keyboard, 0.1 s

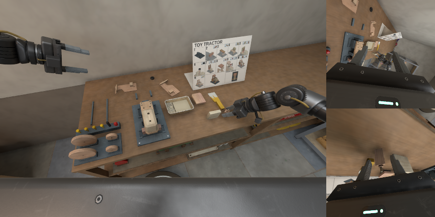R 377 593 392, -39 87 31, -63 0 -78, 53. L -319 289 435, 75 51 43, 44 -86 25, 71. Base. Head 0 55. Camera 1411, 0 82 57, 100 0 0

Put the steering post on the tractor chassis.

-
